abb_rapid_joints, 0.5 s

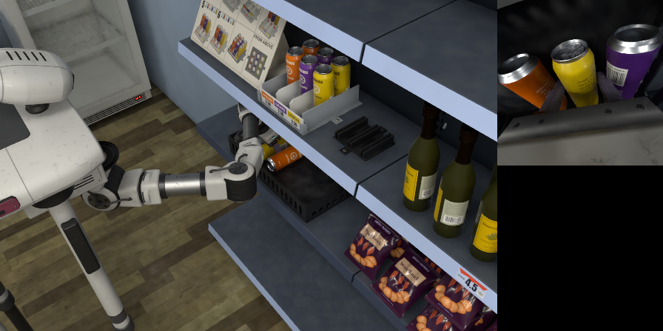R joints 39 88 -95 97 -110 75 -119, 838 88 31, 34 1 -94, 0 100 0, 61. Torso joints 497. Base. Camera 90 -1113 1259, 35 65 -68, 83 -55 -11
MoveAbsJ [39.0,87.5,-94.8,96.6,-110.0,75.1,-119.3], vmax, fine, tool0;
g_MoveTo 61.1;
Set_torso [497.1];
Set_base [0.0,0.0,0.0];

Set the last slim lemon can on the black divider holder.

MoveAbsJ [39.2,88.1,-94.5,97.2,-110.0,75.3,-118.9], vmax, fine, tool0;
g_MoveTo 42.0;
